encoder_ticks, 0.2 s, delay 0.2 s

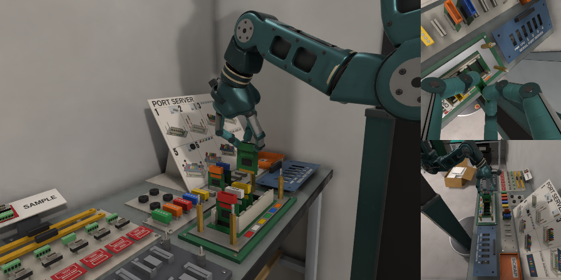R joints 69 -17 133 1 -82 129, 109 -271 180, -42 -27 -87, -83 50 25, 24, tips 0 -26 152, -3 -2 138, -27 16 152. Torso joints 813. Base. Camera 415 270 320, -35 -91 -22, -93 37 -3
2832,1860,3566,2054,1113,3521,24,0,-26,152,-3,-2,138,-27,16,152,813,0,0,2048

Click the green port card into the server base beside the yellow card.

2795,1815,3496,2032,1226,3559,8,0,0,139,-2,-1,139,8,-3,131,813,0,0,2048
